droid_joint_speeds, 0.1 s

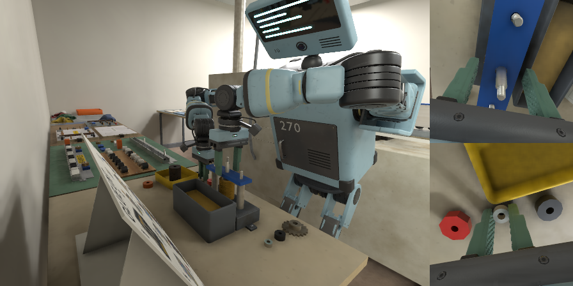R joints 111 53 -110 121 78 -72 69, 399 -238 15, 0 0 -100, 1 -100 0, 19. L joints 121 12 -100 92 -81 81 -13, 472 -1 138, 1 -2 -100, 100 -2 1, 56. Torso joints 449. Base. Camera 873 472 369, -58 -78 -24, -80 59 2

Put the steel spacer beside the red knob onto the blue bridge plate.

[0.21, -0.02, 0.12, 0.08, 0.24, -0.18, 0.03, 0.90, 0.39, 0.00, 0.12, -0.08, 0.39, 0.21, -0.09, 0.49, -0.005, 0.000, 0.000, 0.00]
